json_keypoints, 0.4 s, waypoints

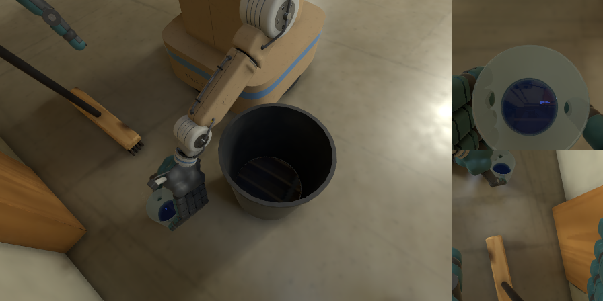R 650 -57 496, 27 31 -91, 95 -22 20, 156, tips 0 -96 181, 43 93 184, 14 93 184, -14 93 184, -43 93 184. L 678 246 91, 58 1 -81, 2 -100 1, 84, tips 0 59 180, 43 -51 183, 14 -51 183, -14 -51 183, -43 -51 183. Camera 706 548 833, -33 -34 -88, -63 77 -7
{"right": {"points": [618.5, -93.8, 605.9, 566.1, -37.4, 478.3, 734.5, -75.7, 514.3], "thumb": [0.0, -95.8, 180.6], "index": [42.7, 92.9, 183.7], "middle": [14.2, 92.9, 183.7], "ring": [-14.2, 92.9, 183.7], "little": [-42.7, 92.9, 183.7]}, "left": {"points": [608.3, 245.8, 188.6, 679.1, 194.3, 91.4, 677.4, 298.6, 90.8], "thumb": [0.0, 59.1, 180.1], "index": [42.7, -51.1, 183.5], "middle": [14.2, -51.2, 183.5], "ring": [-14.2, -51.0, 183.5], "little": [-42.7, -51.0, 183.4]}}

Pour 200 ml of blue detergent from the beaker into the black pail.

{"right": {"points": [618.9, -94.0, 605.2, 566.2, -37.6, 477.8, 734.7, -75.7, 513.4], "index": [42.7, 92.8, 183.7], "middle": [14.2, 92.8, 183.7], "ring": [-14.2, 92.8, 183.7], "little": [-42.7, 92.8, 183.7]}, "left": {"points": [607.0, 248.7, 180.9, 677.9, 205.0, 83.6, 676.4, 294.6, 83.5], "thumb": [0.0, 37.5, 178.3], "index": [42.7, -41.8, 182.6], "middle": [14.2, -40.7, 182.6], "ring": [-14.2, -41.7, 182.6], "little": [-42.7, -41.7, 182.6]}}
